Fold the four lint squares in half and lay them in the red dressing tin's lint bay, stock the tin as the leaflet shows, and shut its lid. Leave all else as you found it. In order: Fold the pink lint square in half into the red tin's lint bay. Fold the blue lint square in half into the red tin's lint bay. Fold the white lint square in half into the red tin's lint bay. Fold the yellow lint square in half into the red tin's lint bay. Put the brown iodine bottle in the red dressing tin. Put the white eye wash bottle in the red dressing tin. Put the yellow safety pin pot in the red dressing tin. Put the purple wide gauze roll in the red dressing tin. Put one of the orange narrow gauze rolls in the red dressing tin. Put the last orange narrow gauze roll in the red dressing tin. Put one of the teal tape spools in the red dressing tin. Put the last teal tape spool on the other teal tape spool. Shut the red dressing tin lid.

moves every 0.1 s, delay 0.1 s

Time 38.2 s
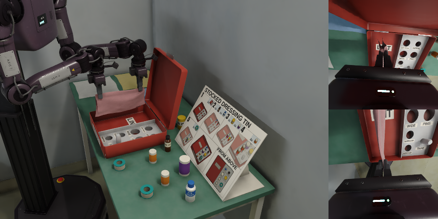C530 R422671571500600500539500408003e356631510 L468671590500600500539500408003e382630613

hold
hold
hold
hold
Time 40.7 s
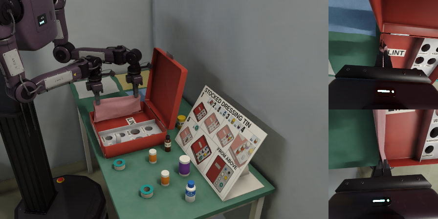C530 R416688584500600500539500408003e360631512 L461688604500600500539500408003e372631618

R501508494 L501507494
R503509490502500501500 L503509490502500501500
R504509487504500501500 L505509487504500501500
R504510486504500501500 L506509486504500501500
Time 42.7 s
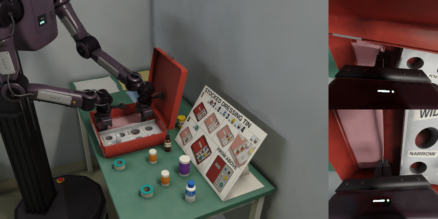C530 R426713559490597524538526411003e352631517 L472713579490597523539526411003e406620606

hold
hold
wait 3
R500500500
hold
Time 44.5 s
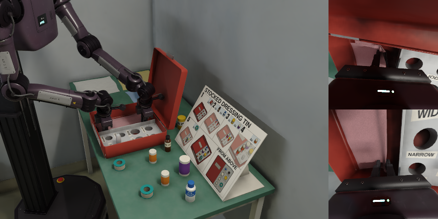C530 R426713559490597524538526411016e352631517 L472713579490597524539526412016e407619605

hold
R500498500 L499498500
R500496499 L499496499
R500493497 L499493498
R500491496 L500490496
R501488495 L501487495
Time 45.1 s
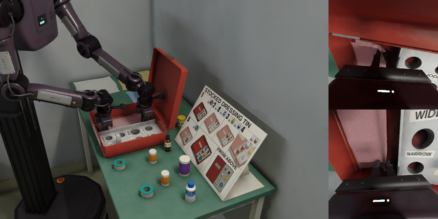C530 R427711558490597524538526411016e351630518 L473711578490597524539526412016e406620605

R502485494 L502484494
R502481494 L502480494
R501476496 L501477495499500500500
R497472504498500500500 L496473504498500499500
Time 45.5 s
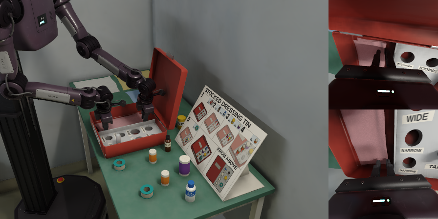C530 R428704556490597524538526411016e349630521 L474704575490597524539526411016e405621606

R492470513496500499540 L491469513497500499540
R489469520495500498540 L488469521496500499540
R487471523495500498540 L487470524495500498540
R486473525494500498540 L485473526494500497540
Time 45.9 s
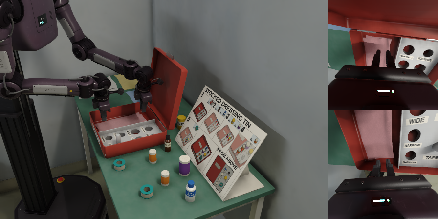C530 R425691562492598518539520410016e346630518 L470691582492598518539520410016e393627615

R485474527493500497540 L485475528494500497539
R484477529493500497536 L484477530494500498500
R484480529494500497500 L483479530494500498500
R485483526494500497500 L484484528494500498500
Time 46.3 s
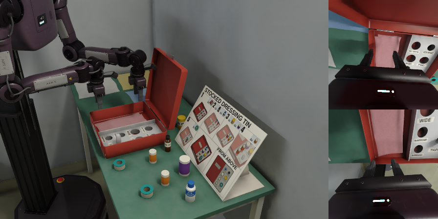C530 R418680575497600508539509408056e351631513 L464680594496600508540509409060e378631620

R487488523495500498500 L487488523495500498500
R490493518496499499500 L490492517496500498500
R493495512498499499500 L492496512
R496497506499500499500 L495498506499500499500
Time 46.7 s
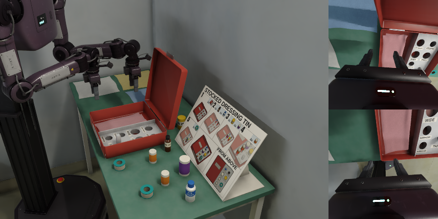C530 R413675584500600500540500408060e358631514 L459675604500600500540500408060e370631618

hold
R498500499
hold
hold
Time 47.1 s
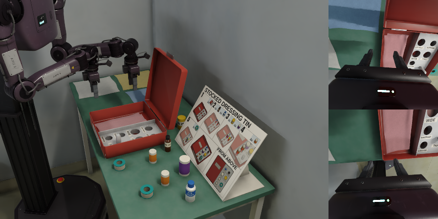C530 R413675585500600500540499408060e358631514 L458675605500600500540500408060e369631618

hold
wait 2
L499499498
hold
hold
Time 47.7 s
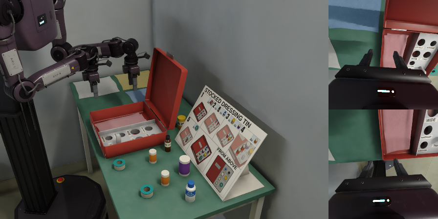C530 R413675585500600500540500408060e358631514 L458675605500600500540500408060e369631618

hold
B498504500
B493515500
B486528500
B481537499
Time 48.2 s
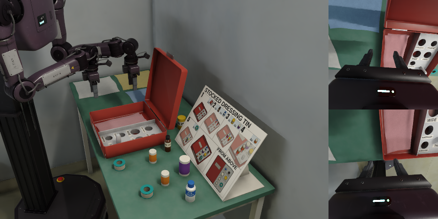C530 R412675588500600500540500408060e355631521 L457675607500600501540500408060e366631624

L497500507 B480540500
B483535500
B489522500
B498509500
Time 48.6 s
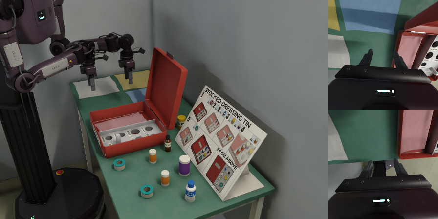C530 R404675608501600499540499408060e350631536 L450675628501600499540499408060e361631640

B508507503
B517516509
B525529514
B532538518
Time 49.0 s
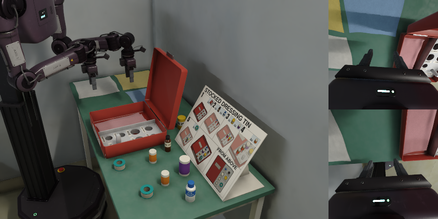C530 R409675610501600501541500409060e358631543 L454674630501600501541501409060e367631647

B536544520
B536544521
B533540519
B527532515
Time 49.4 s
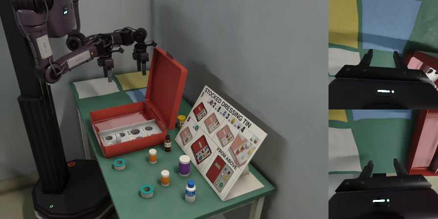C530 R426675636500600499547499412060e379631562 L470676659500600499547499412060e381631666

R495498494501500500500 B519523511
B510511506
hold
hold
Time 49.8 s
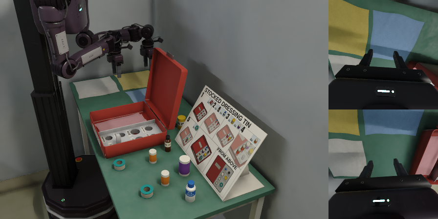C530 R432675645500600500549500413060e385631568 L476675670500600500549500413060e385631673

hold
hold
hold
hold
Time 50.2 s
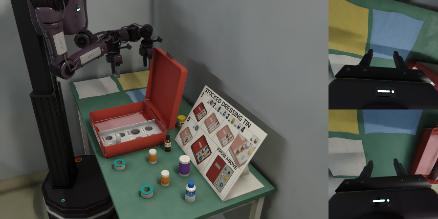C530 R432675644500600500549500413060e385631568 L475675668500600500549500413060e385631672

hold
hold
hold
R500500499 L500500499
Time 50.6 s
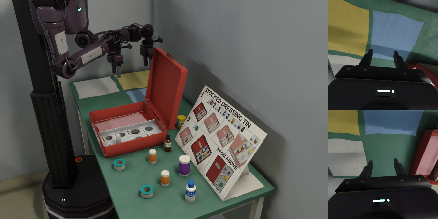C530 R432675645500600500549500413060e385631568 L475675669500600500549500413060e385631672

R506506500500501500500 L507506499500501500500
R513513500500502500500 L514513498500502500500
R521522500500503500500 L522521496500503500500
R526528500500503500500 L528527495500503500500
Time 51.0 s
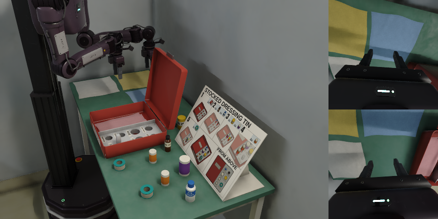C530 R436679645500600500548500412060e388631570 L480679668500600500547500412060e391631672

R526529500501503500500 L530530495500503500500
R525529500501504499500 L528530495500504499500
R523529500500504499500 L525529495500504499500
R516522500 L522526496
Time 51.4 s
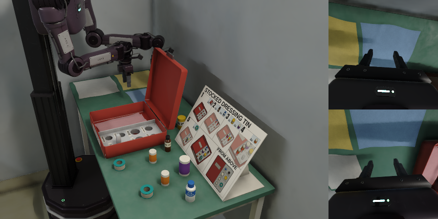C530 R448693645500600500543500410060e396630573 L493693666499600500543500410060e405629673

R507510500 L513515498501501499500
hold
R498498499 L498499499
hold
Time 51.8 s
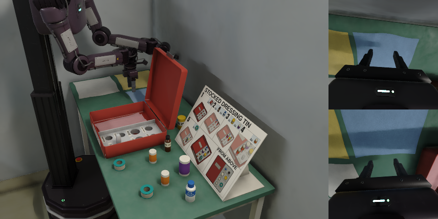C530 R452697646500600500542500409060e397629574 L498699666500600501541501409060e409627673

hold
hold
hold
L500500499
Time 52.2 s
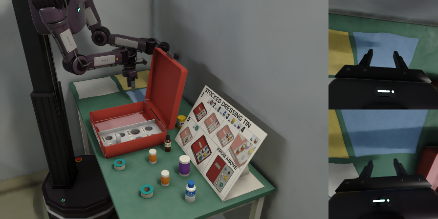C530 R451697645500600500542500409060e397629574 L498699666500600500541500409060e409627673

hold
hold
hold
R499500498500501500500 L500499497500501500500 B500500501
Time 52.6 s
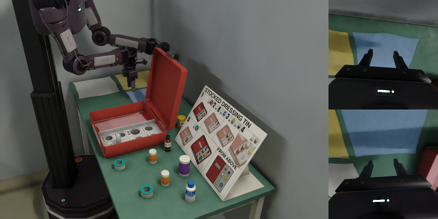C530 R451697645500600500542500409060e397629574 L498699666500600500541500409060e409627673

R500500496 L501499494 B500501504
R501499493500502500500 L502498490500502500500 B500501508
R501499490500503500500 L503498487500502500500 B500502512
R502499487500503500500 L504499484500503500500 B500502516
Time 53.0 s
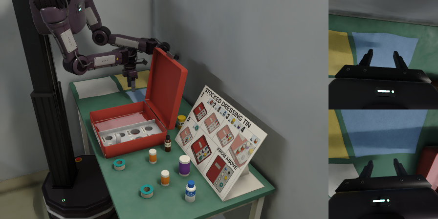C530 R451697645500600500541500409060e397630574 L498699665500600500541500409060e410627673

R503499486500503500500 L504499481500504500500 B500503518
R503500486500504500500 L505499479500504500500 B500503520
R503500485500504499500 L506499479500504500500 B500503520
R502500485500504499500 L505499480500503499500 B500502519
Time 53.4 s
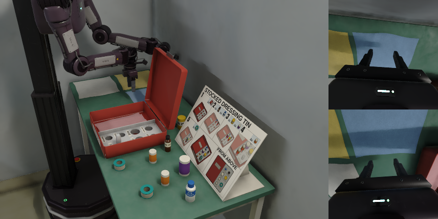C530 R452697646500600500541500409060e398630573 L498699666499600500541501409060e410625675

R502499487500503500500 L505498481500503499500 B500502517
R502499488500503500500 L503499484500503500500 B499502515
R501499491 L503499487500502500500 B499502512
R500500495500501500500 L501499492500501500500 B500501508
